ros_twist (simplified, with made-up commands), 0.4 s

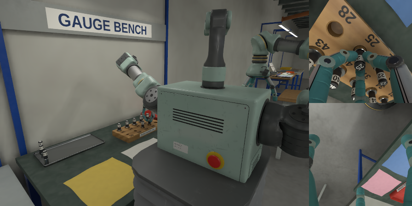R 453 -21 1181, 0 0 -100, 0 100 0, 142, tips 0 -82 147, 71 41 147, -71 41 147. L 392 588 932, -2 2 -100, -26 -96 -1, 12, tips 0 12 146, 12 -7 146, -13 -8 146. Base. Camera -482 -213 1372, 73 63 -26, 65 -76 0

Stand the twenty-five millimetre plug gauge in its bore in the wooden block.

right_twist: {linear: {x: 0.000, y: 0.000, z: 0.000}, angular: {x: 0.00, y: 0.00, z: 0.00}}
right_gripper: {position: 0.142}
right_thumb: {thumb_x: 0.000, thumb_y: 0.000, thumb_z: 0.000}
right_index: {index_x: 0.000, index_y: 0.000, index_z: 0.000}
right_middle: {middle_x: 0.000, middle_y: 0.000, middle_z: 0.000}
left_twist: {linear: {x: 0.002, y: 0.000, z: -0.003}, angular: {x: 0.00, y: 0.00, z: 0.00}}
left_gripper: {position: 0.012}
left_thumb: {thumb_x: 0.000, thumb_y: 0.000, thumb_z: 0.000}
left_index: {index_x: 0.000, index_y: 0.000, index_z: 0.000}
left_middle: {middle_x: 0.000, middle_y: 0.000, middle_z: 0.000}
cmd_vel: {linear: {x: 0.000, y: 0.000}, angular: {z: 0.000}}
